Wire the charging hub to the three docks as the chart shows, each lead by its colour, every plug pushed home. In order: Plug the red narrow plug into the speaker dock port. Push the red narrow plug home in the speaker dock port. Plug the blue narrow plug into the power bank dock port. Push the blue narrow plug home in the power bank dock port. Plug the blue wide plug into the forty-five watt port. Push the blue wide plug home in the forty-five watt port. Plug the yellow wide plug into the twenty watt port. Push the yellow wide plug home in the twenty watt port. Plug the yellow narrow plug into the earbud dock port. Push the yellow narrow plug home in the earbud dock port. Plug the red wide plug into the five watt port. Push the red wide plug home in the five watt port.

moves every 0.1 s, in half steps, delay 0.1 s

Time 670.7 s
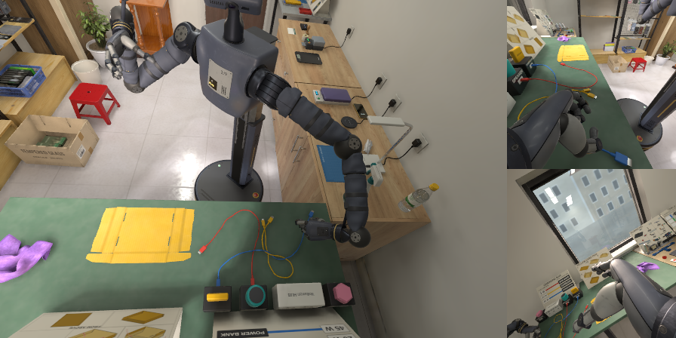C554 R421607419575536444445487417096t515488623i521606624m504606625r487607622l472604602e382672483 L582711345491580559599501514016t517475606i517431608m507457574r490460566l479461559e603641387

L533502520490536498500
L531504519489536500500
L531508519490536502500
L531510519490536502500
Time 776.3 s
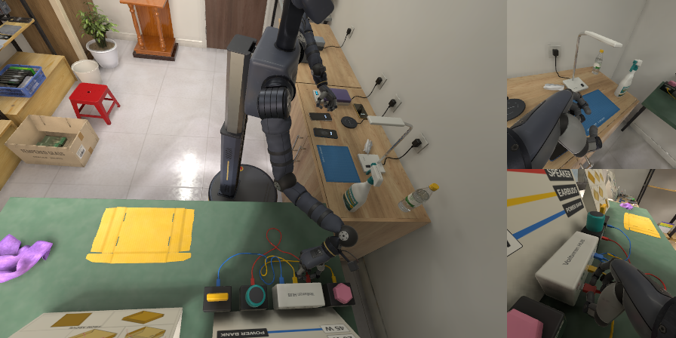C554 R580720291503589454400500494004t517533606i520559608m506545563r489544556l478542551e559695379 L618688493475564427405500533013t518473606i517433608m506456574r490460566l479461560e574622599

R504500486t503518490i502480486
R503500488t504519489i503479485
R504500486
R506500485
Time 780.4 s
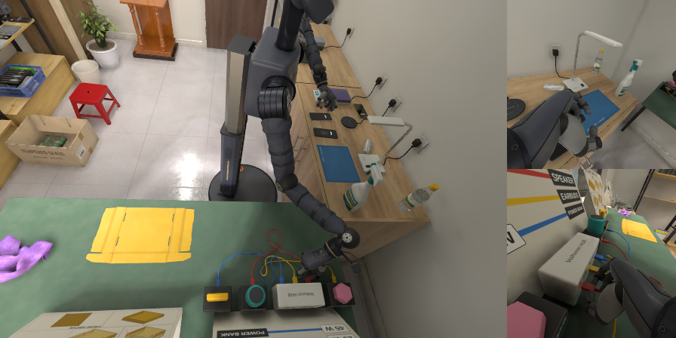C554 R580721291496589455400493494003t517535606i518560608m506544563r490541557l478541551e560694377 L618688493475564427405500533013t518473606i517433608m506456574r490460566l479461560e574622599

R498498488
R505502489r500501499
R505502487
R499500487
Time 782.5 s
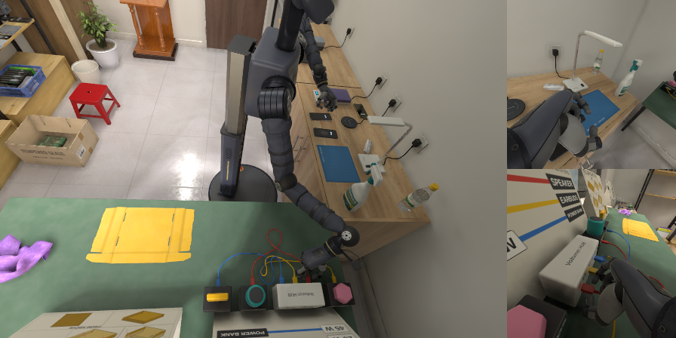C554 R580718291498587451400494493012t516528607i517567608m506544566r490541558l478540552e559695379 L618688493475564427405500532013t518473606i517433608m506456574r490460566l479461560e574622599

R497472549476500490500t501500500m500500506r500499503l500500502e466526549
R497480544480500491500r500500502l500500502
R498490530487500495500r500500502
R499498513r500500502
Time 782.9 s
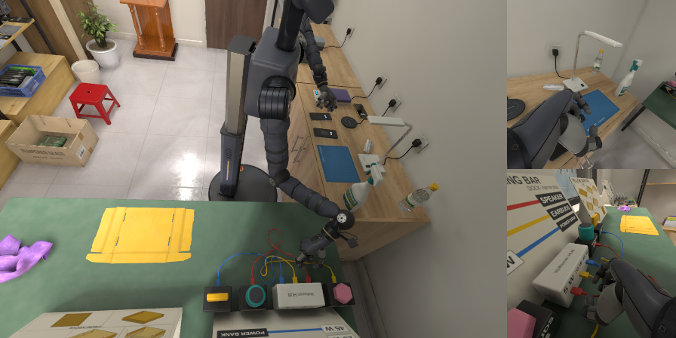C554 R580712299504578438400499493013t517528606i517567608m506543573r490540563l478539556e553699388 L618688493475564427405500533013t518473606i517433608m506456574r490460566l479461560e574622599

R499500502r500500502l501500502
R500500500
Rr500500501
R500496500t500495500i500504500l500500501
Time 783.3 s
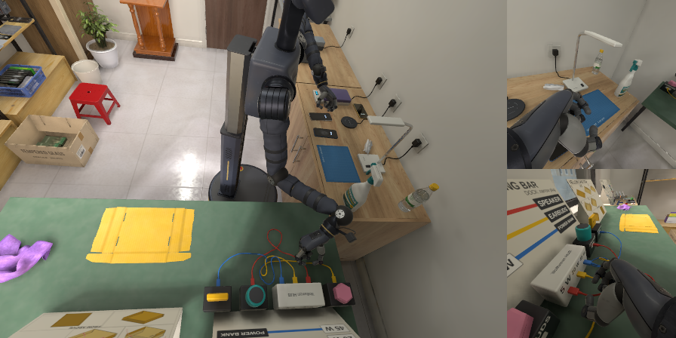C554 R580712300504577436400500493013t517528606i517567608m506544574r490540565l479539559e552700390 L618688493475564427405500533013t518473606i517433608m506456574r490460566l479461560e574622599

R499484502497494501500t498487502i498512501
R498466504494488500500t497486508i498516509
R500446511492480499500t497489507i498512508
R500434522489476500500
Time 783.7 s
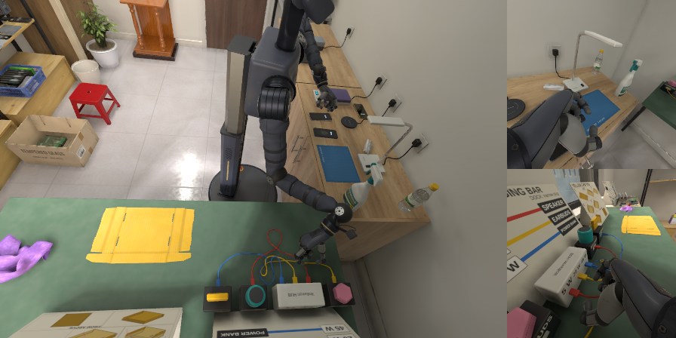C554 R580708301507575435401500489030t516516610i516578611m506544574r490540566l479539560e551701390 L618688493475564427405500533013t518473606i517433608m506456574r490460566l479461560e574622599

R499436539488474497500t499496502i500502501e455512518
R502446553486474496500t500498502e450514527
R501456559488474497500t501499501
R501464559491476496500
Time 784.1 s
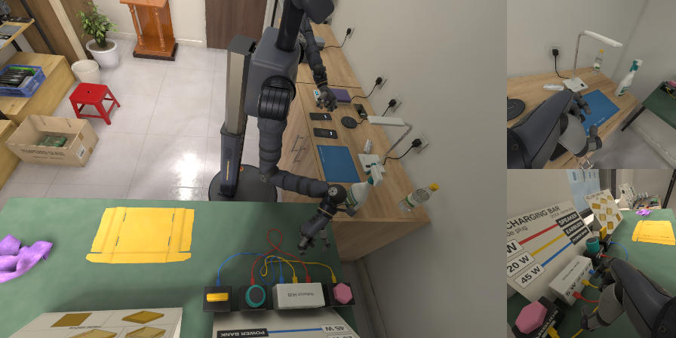C554 R580694309522569431405500470040t514510615i515584616m506544574r490540566l479539560e542703394 L618688493475564427405500533013t518473606i517433608m506456574r490460566l479461560e574622599

R500474546493482497500
R501484529494490498500
R502494512
R501500503500498500500
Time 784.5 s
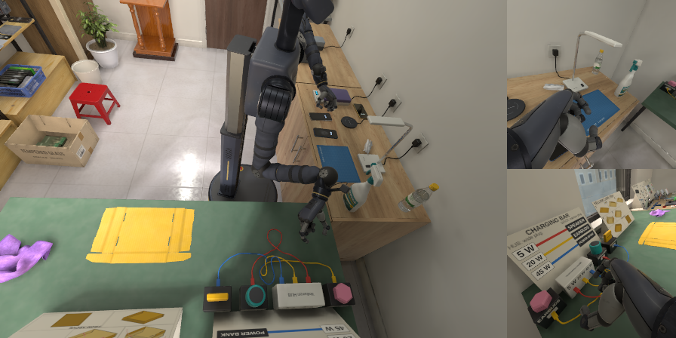C554 R581688319533565431410500457040t515510615i515585616m506544574r490540566l479539560e535704401 L618688493475564427405500533013t518473606i517433608m506456574r490460566l479461560e574622599

hold
hold
hold
hold
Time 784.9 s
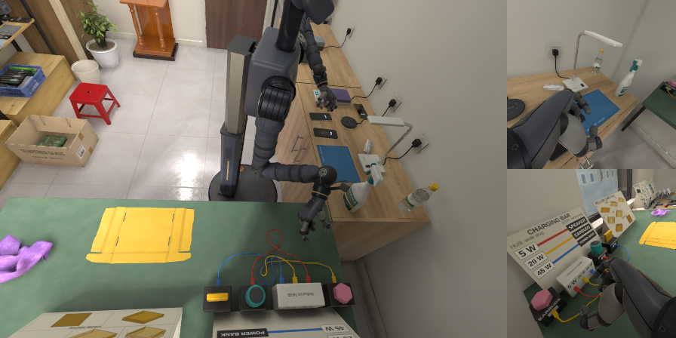C554 R581688319533565431410500456040t515510615i515585616m506544574r490540566l479539560e535704401 L618688493475564427405500533013t518473606i517433608m506456574r490460566l479461560e574622599

hold
hold
hold
hold
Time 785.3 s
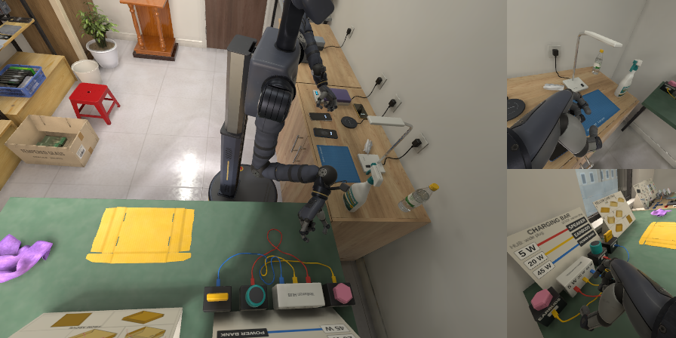C554 R581688319533565431410500456040t515510615i515585616m506544574r490540566l479539560e535704401 L618688493475564427405500532013t518473606i517433608m506456574r490460566l479461560e574622599

hold
hold
hold
hold
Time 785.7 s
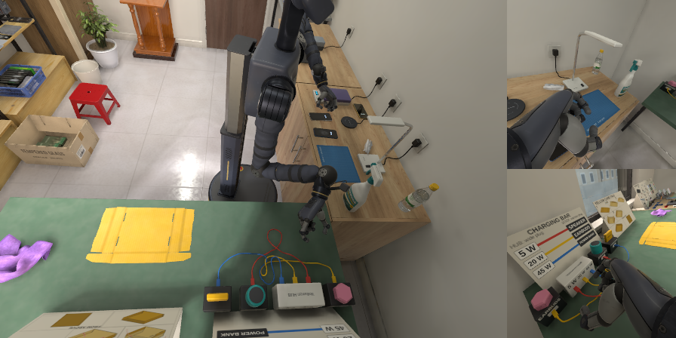C554 R581688319533565431410500456040t515510615i515585616m506544574r490540566l479539560e535704401 L618688493475564427405500532013t518473606i517433608m506456574r490460566l479461560e574622599

done
